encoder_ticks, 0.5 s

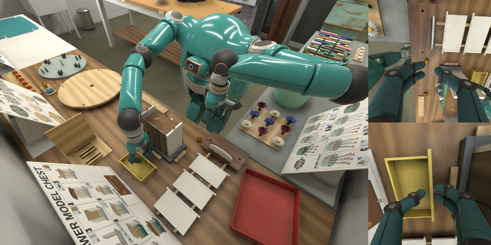R joints 104 7 -89 34 -77 80 46, 569 65 36, -1 0 -100, -100 -2 1, 17, tips 0 -17 146, 12 17 146, -12 17 147. L joints 102 84 -70 132 -71 89 71, 337 224 192, 1 -1 -100, 100 0 1, 18, tips 0 18 145, 12 -16 147, -12 -17 146. Torso joints 467. Base. Camera 728 418 668, -50 -42 -76, -66 75 1
3234,2131,1034,2440,1169,2958,2569,17,0,-17,146,12,17,146,-12,17,147,3203,3007,1255,3549,1243,3055,2856,18,0,18,145,12,-16,147,-12,-17,146,467,0,0,2048

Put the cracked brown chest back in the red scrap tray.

3303,2223,1062,2546,1196,3021,2602,18,0,-18,146,12,16,147,-12,16,147,3264,2788,1233,3324,1224,3103,2863,18,0,19,145,12,-17,146,-12,-17,146,468,0,0,2048
